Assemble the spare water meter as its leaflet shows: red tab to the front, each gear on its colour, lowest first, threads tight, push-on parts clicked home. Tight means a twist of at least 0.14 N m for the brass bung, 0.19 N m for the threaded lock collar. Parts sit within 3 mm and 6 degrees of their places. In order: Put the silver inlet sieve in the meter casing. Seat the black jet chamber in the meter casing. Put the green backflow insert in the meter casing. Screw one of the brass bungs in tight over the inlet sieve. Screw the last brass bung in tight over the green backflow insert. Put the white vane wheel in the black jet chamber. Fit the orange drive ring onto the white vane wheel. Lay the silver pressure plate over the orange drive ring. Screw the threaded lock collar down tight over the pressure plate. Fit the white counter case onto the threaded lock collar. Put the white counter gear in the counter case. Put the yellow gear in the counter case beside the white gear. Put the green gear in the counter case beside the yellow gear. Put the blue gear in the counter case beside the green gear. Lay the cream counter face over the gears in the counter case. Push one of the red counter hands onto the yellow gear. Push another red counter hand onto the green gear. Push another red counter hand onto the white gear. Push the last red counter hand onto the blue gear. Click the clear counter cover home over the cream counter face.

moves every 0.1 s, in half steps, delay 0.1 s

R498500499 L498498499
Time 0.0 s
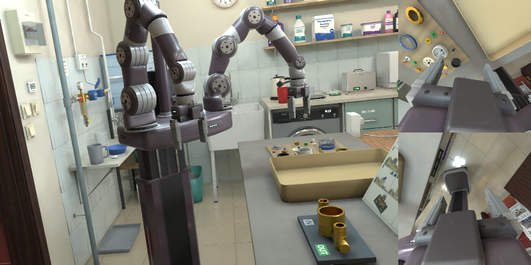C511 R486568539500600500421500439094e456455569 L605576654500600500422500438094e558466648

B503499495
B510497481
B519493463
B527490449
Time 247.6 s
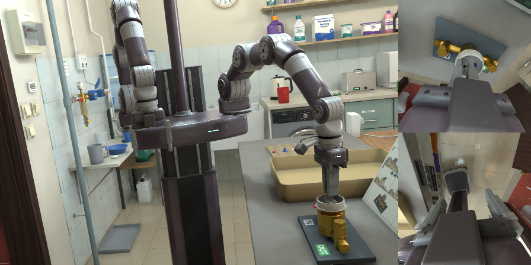C511 R457568527500600500402500482094e443457570 L579599491500600500510500401015e558496542

L533488601500480500500
L544502624500476500500
L545508630500472500500
L546512628503468499500
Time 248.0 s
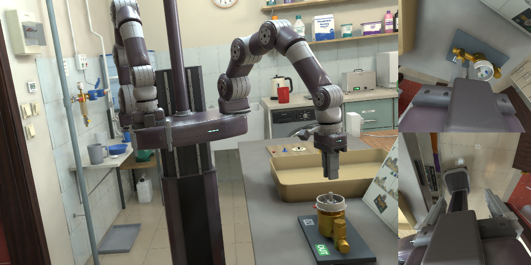C511 R457568528500600500402500482094e443457570 L587597512500600499525499403015e564486555

L545512627503466499507
L545512627503464499500
L543512630503462499500
L545512631503458499500
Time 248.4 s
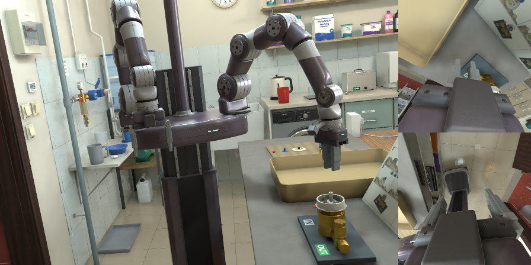C511 R457568528500600500402500482094e443457570 L598600539500600499550499413022e572482568

L544510629503456499500
L544510629503456499500
L541512629503454499500
L538512630501452498500
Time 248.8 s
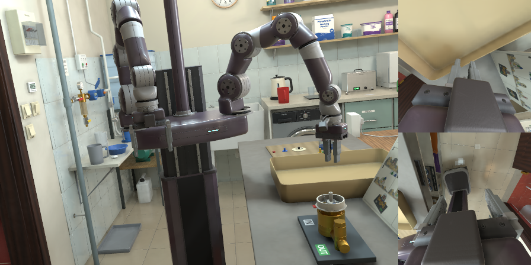C511 R457568528500600500402500482094e443457570 L608602566500600499575500434022e581482583

L536512631501452498500
L533512632503454499500
L532512634503454499500
L530510633503454499500
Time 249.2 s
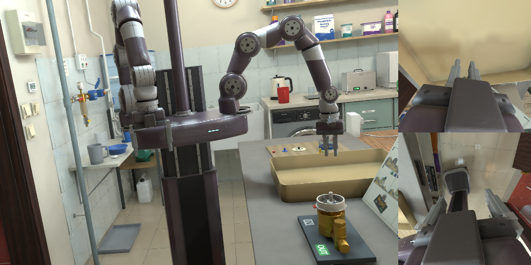C511 R457568528500600500402500482094e443457570 L616605594500600499593500464022e587484602

L527510634503454499500
L526510633503456499500
L526512633504460500500
L526512633504462500500
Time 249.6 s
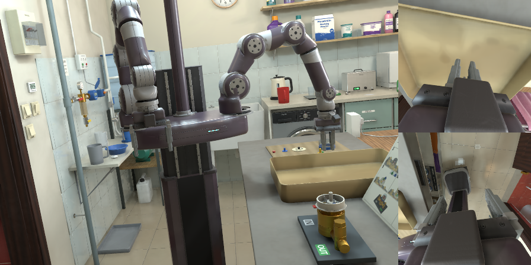C511 R457568528500600500402500482094e443457570 L623608623500600498600500496022e590489620

L527512634503464499500
L526512633503466499500
L526512633503468499500
L526512633503470499500
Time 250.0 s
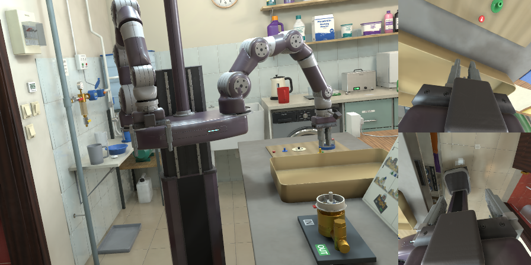C511 R457568528500600500402500482094e443457570 L629611651499600499597501523022e592498637

L526514633503474499500
L527516631503476499500
L524520623503480499500
L518532591503486499500
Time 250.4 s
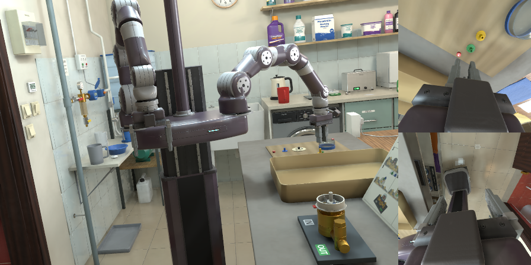C511 R457568528500600500402500482094e443457570 L636614679499600499591501541022e592514651

L511538553504492497500
L503526524
hold
hold
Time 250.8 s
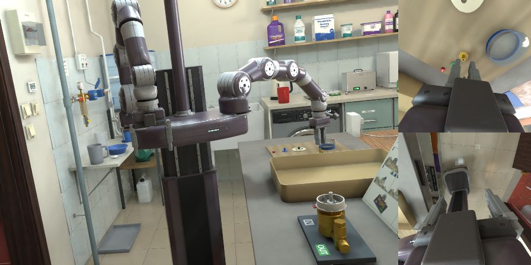C511 R457568528500600500402500482094e443457570 L638621690500600499589500546022e592524654

hold
L501498498500500500500
hold
L496504498
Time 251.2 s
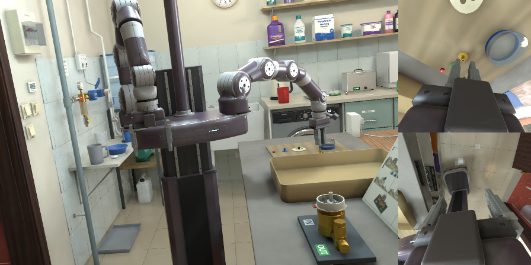C511 R457568528500600500402500482094e443457570 L638621690500600500589500546022e592524654

L495512497
L495518497
L496520495
L496518495
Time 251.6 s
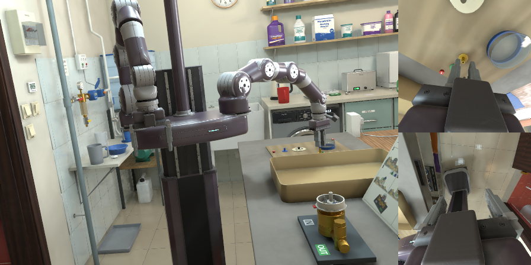C511 R457568528500600500402500482094e443457570 L637624689500600500589500546022e592527655

L496512498
L498508499
hold
hold
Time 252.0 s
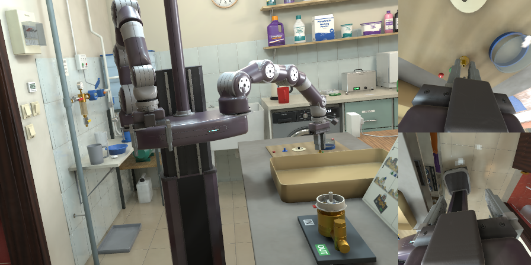C511 R457568528500600500402500482094e443457570 L637627689500600500589500546022e592529655

hold
L497498496500500500478
hold
L498498499
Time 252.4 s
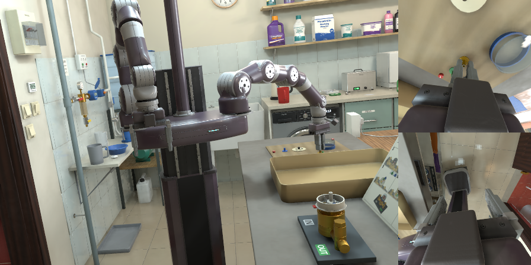C511 R457568528500600500402500482094e443457570 L637627689500600500589500546009e592529655

hold
L498500499
L499506497
L499508497
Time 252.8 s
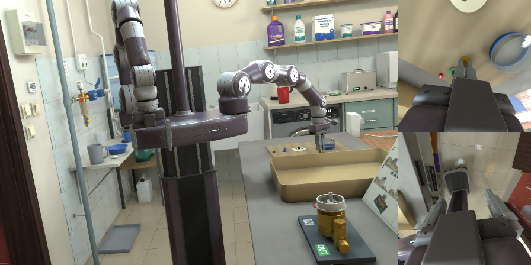C511 R457568528500600500402500482094e443457570 L637627689500600500589500546009e592530655

hold
hold
L497482496
L496452491
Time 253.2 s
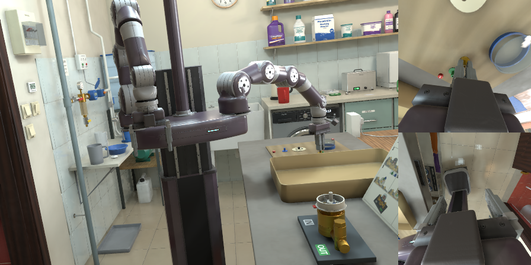C511 R457568528500600500402500482094e443457570 L637627689500600500589500546009e592529654

L492422469500504500500
L483412437500508500500
L476432402499514502500
L473458378499518502500
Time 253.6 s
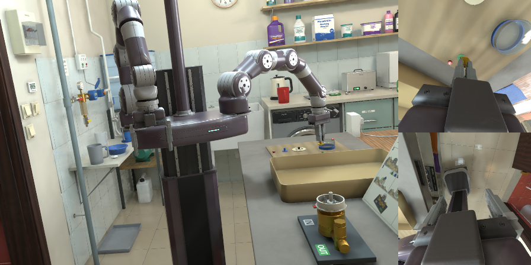C511 R457568528500600500402500482094e443457570 L634611677501600501592499540009e591507648

L473474369499522502500
L472478368497524501500
L472482368496524503500
L472482368498526504500
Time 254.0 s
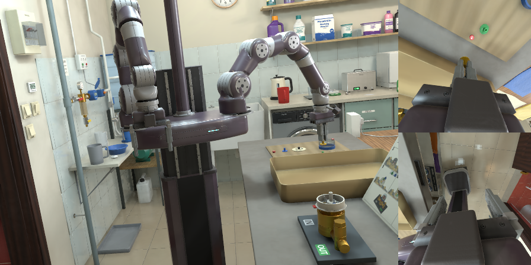C511 R457568528500600500402500482094e443457570 L629606649501600501597499524009e589492632

L471484370499530502500
L471484370497532501500
L472486368497534501500
L472486368497536501500
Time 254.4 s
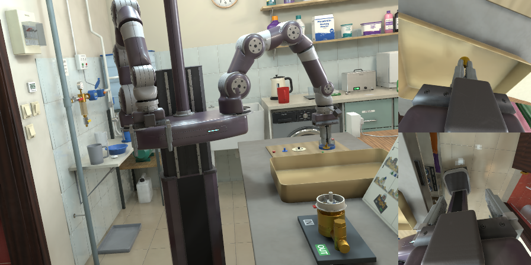C511 R457568528500600500402500482094e443457570 L623603621500600501600500501009e587485615

L471486370497538501500
L469486369497540501500
L466486370497542501500
L465486372497542501500
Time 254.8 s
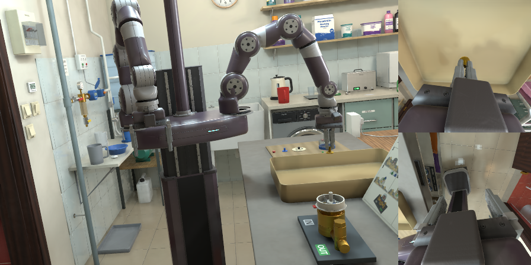C511 R457568528500600500402500482094e443457570 L616600593501600501596500471009e583481598

L463488372497542501500
L458486372497542501500
L453486374497542501500
L450486375497542501500
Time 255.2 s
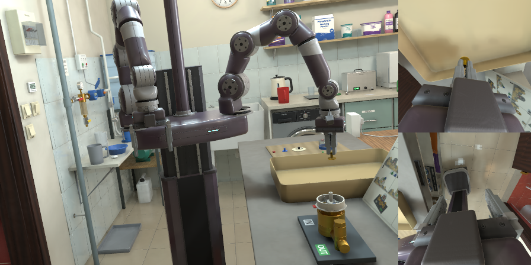C511 R457568528500600500402500482094e443457570 L607598566501600501582500443009e577479582

L449486377497542501500
L448486378496540503500
L445486379498538504500
L446486378499536502500
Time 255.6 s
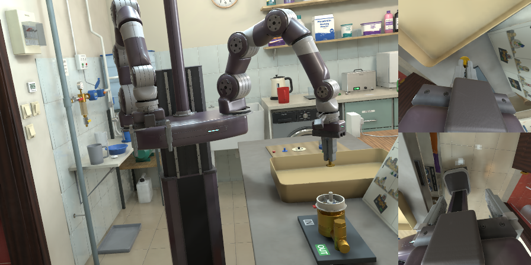C511 R457568528500600500402500482094e443457570 L596595540501600501562500421009e569479568

L445486379497534501500
L445486379497532501500
L446486378497530501500
L446488378497528501500
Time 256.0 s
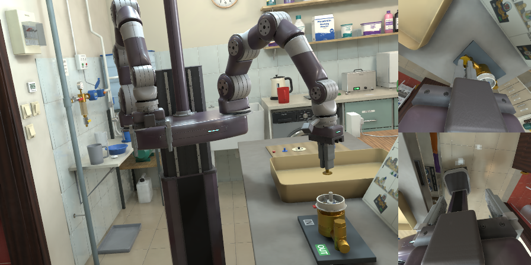C511 R457568528500600500402500482094e443457570 L585593514501600501541501409009e561483555

L445492379497526501500
L448498387497524501500
L462516417497516501500
L478530450497510501500
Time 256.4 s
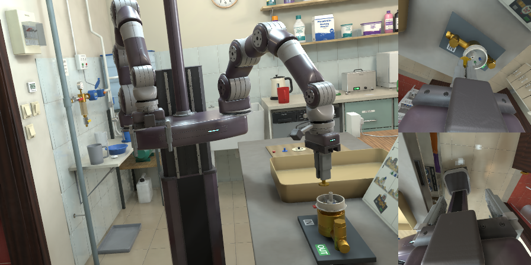C511 R457568527500600500402500482094e443457570 L574594491501600501526501403009e555493543

L490522479
hold
hold
L499498502
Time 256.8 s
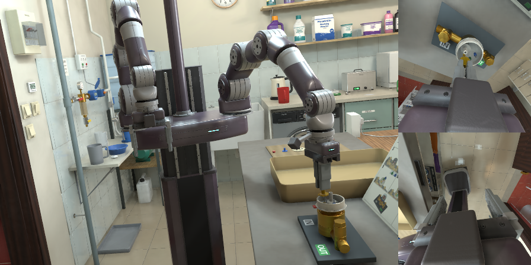C511 R457568528500600500402500482094e443457570 L573597488500600500524500403009e554496541

hold
hold
hold
hold
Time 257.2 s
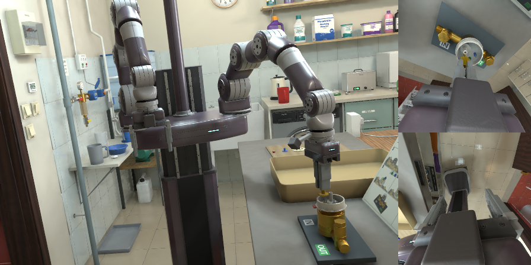C511 R457568528500600500402500482094e443457570 L573597488500600500524500403009e554496541

L502502505
L504504509
L503506506
L501504503
L499504502
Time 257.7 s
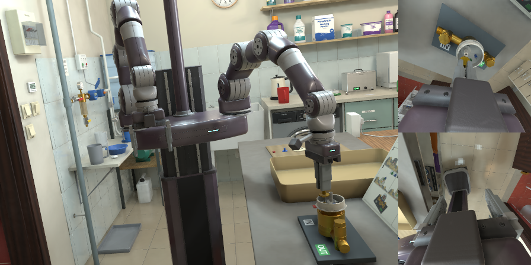C511 R457568528500600500402500482094e443457570 L574598489500600500524500403009e555497541

L499504502
hold
hold
hold
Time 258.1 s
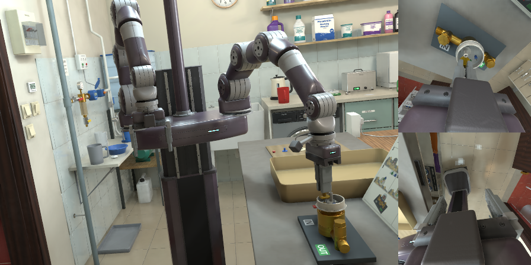C511 R457568528500600500402500482094e443457570 L574599489500600500524500403009e555497540

L499508502
L499516502
L499516502
L499510502500500500510
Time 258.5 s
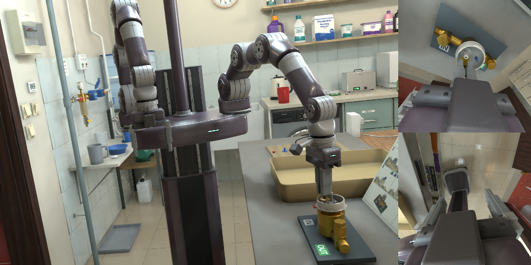C511 R457568528500600500402500482094e443457570 L574602489500600500524500403009e555499540

L499506502500500500506
hold
hold
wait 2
L499472506
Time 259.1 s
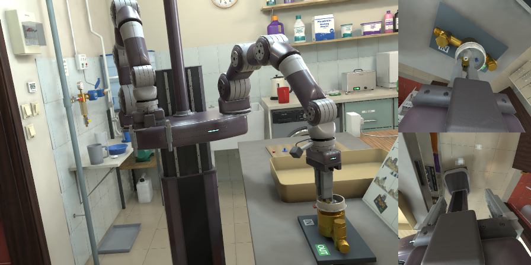C511 R457568528500600500402500482094e443457570 L574603489500600500524500403015e556500539

L504450518500498500500
L521460556500490500500
L537482594500484500500
L547498614500488500500
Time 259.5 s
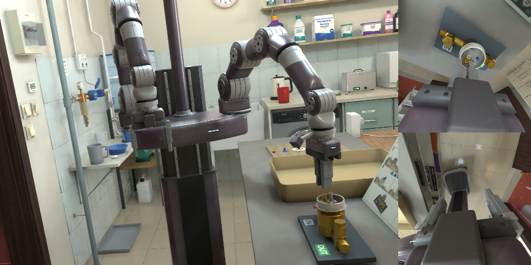C511 R457568528500600500402500482094e443457570 L577596497500600500529500404015e558490547

L550506621
L549510622503502499500
L547512621503506499507
L547512621503506499500
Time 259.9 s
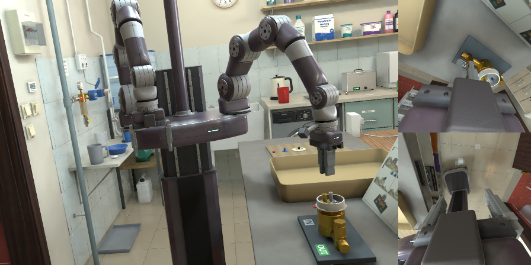C511 R457568528500600500402500482094e443457570 L588597522500600499531499405016e565483559

L549510622501506498500
L549510622
L549512622
L546514623
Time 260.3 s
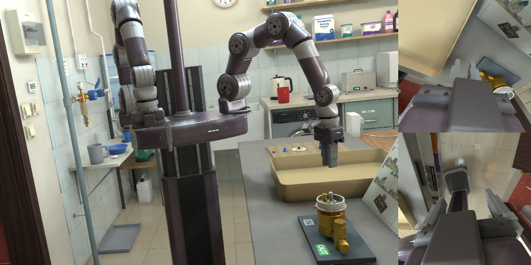C511 R457568528500600500402500482094e443457570 L600600548500600499528499404022e574481573

L546512623503498499500
L542512623503496499500
L538512626503496499500
L538510626503496499500
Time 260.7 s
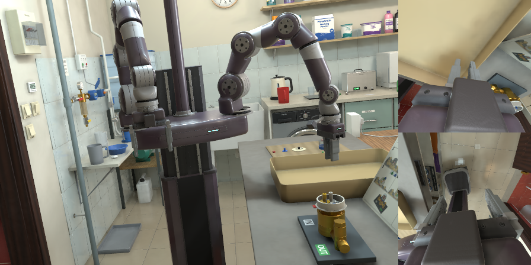C511 R457568528500600500402500482094e443457570 L610603574500600499529499404022e582482588

L536510627
L533512628503498499500
L530512628
L528510627
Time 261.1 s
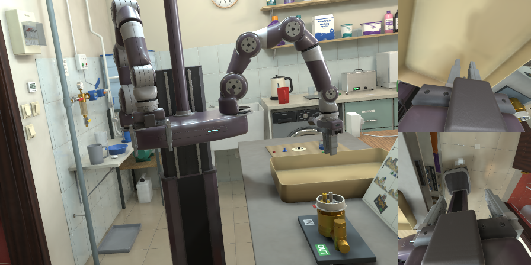C511 R457568528500600500402500482094e443457570 L618606601499600498531499405022e588486606

L526510628
L526512628504502497500
L528512629503504499500
L528512629503508499500
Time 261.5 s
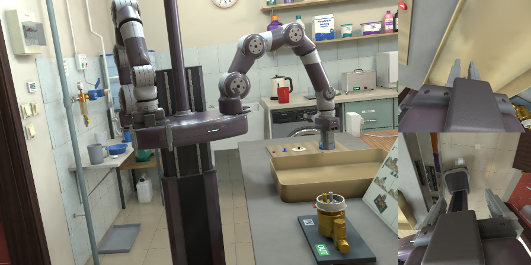C511 R457568528500600500402500482094e443457570 L625609628500600499531499405022e591491623

L528512629503510499500
L527512627503508499500
L527514627503506499500
L526520624503500499500
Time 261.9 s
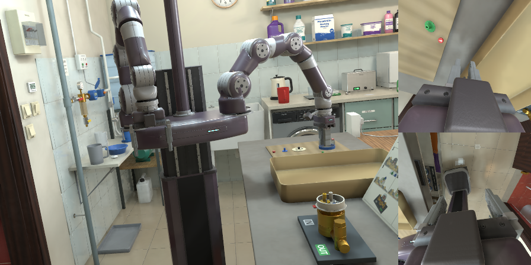C511 R457568528500600500402500482094e443457570 L631612655499600498525499403022e592501639

L523526616503492499500
L518534583504492497500
L510538550504494497500
L504526522
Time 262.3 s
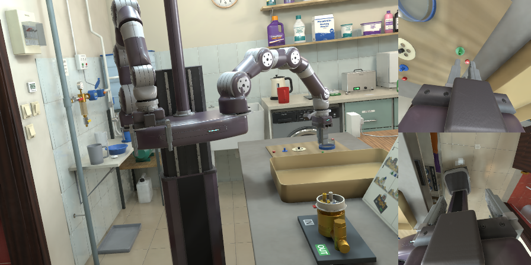C511 R457568528500600500402500482094e443457570 L636618676500600499529499404022e593515649

hold
hold
hold
hold
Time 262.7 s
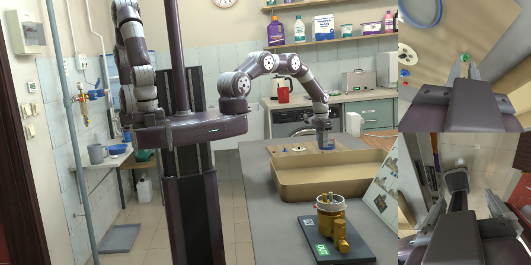C511 R457568528500600500402500482094e443457570 L636621678500600500530500405022e593516649

hold
L499498497
L500498496
hold
hold
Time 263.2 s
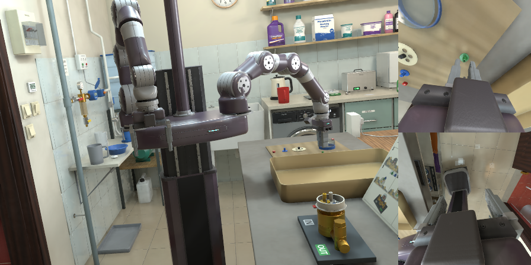C511 R457568528500600500402500482094e443457570 L637621678500600500530500405022e593516649

hold
L496510498
L496520498
L496524498
L496522498
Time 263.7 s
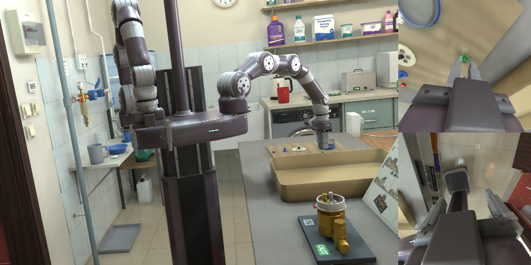C511 R457568528500600500402500482094e443457570 L637624678500600500530500405022e593519649

L496518498
L498512499
L498506499
hold
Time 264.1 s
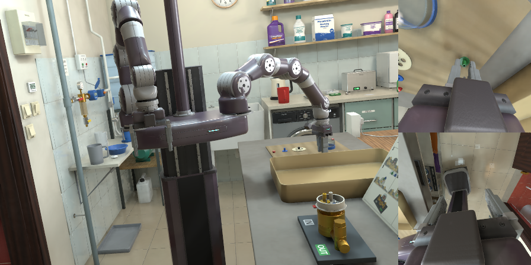C511 R457568528500600500402500482094e443457570 L636628678500600500530500405022e594522649

L498498499
L498498499500500500478
hold
hold
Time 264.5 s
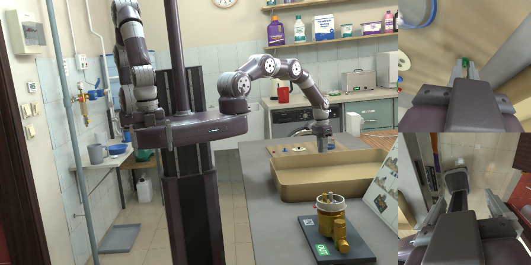C511 R457568528500600500402500482094e443457570 L636628678500600500530500405008e594522649

hold
hold
L498504499
L498508499
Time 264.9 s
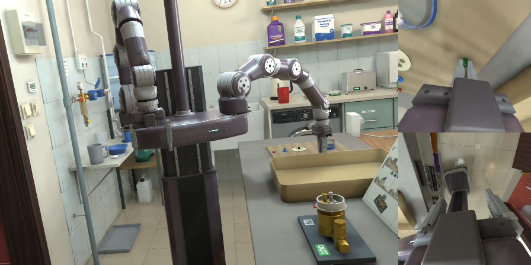C511 R457568528500600500402500482094e443457570 L636628678500600500530500404009e594523650

L499508497
hold
hold
L497482496
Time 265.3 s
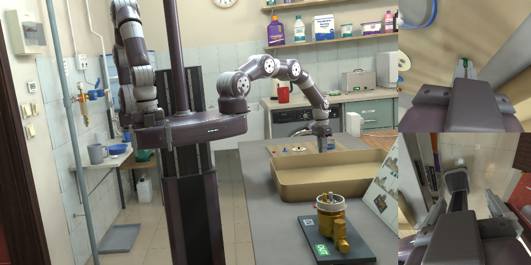C511 R457568528500600500402500482094e443457570 L636628678500600500530500405009e594523650

L497454492
L494422472500504500500
L484412444499508502500
L476426411499516502500
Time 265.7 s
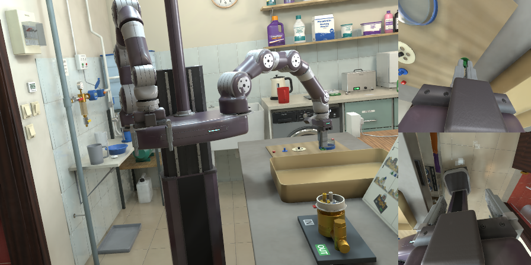C511 R457568528500600500402500482094e443457570 L635615672501600500527500404009e592508645

L471452386499522502500
L471470374499526502500
L472478373499528502500
L470482372497530501500
